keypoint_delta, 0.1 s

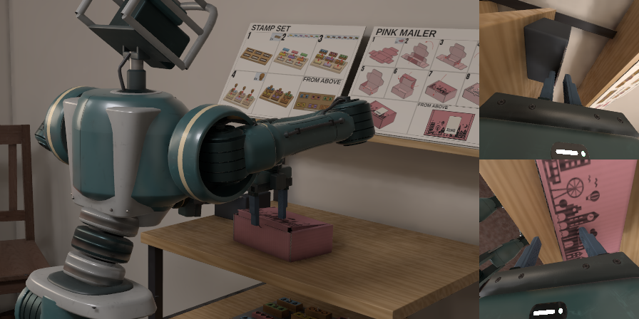R 80 476 1814, 3 100 4, 78 -5 63, 75. L -42 490 2095, 83 10 55, 6 -99 8, 18. Base. Camera 567, 0 18 98, 100 -2 0

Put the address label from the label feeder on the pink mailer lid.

R502512502495495494489505489 L504502504499516499501481502 B500500500
